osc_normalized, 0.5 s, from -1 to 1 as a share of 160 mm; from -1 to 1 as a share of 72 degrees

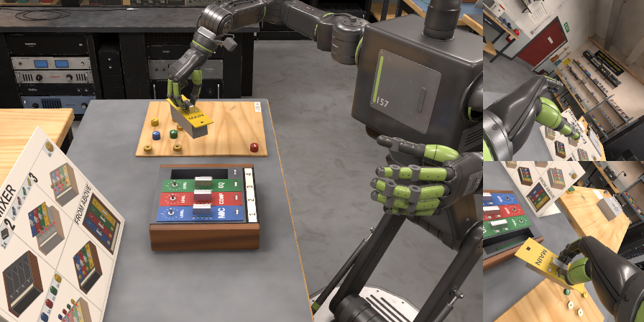R 400 -427 191, -4 2 -100, 100 -8 -4, 9, tips 15 36 124, 24 60 125, 6 60 125, -10 42 56, -22 41 51. L 469 254 419, 63 -77 9, -76 -64 -13, 96, tips 15 12 123, 21 -106 124, 4 -106 125, -13 -107 122, -28 -104 102. Base. Camera 951 600 782, -48 -68 -55, -82 57 2

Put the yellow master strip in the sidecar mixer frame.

[0.180, 0.592, -0.037, 0.019, -0.004, 0.542, 1.00, 0.000, 0.000, 0.000, 0.000, 0.000, 0.000, 0.000, 0.000, 0.000, 0.000, 0.000, 0.000, 0.000, 0.000, 0.000, 0.004, 0.002, -0.002, 0.000, 0.000, 0.000, -1.00, 0.000, 0.000, 0.000, 0.000, 0.000, 0.000, 0.000, 0.000, 0.000, 0.000, 0.000, 0.000, 0.000, 0.000, 0.000, 0.000, 0.000, 0.000]
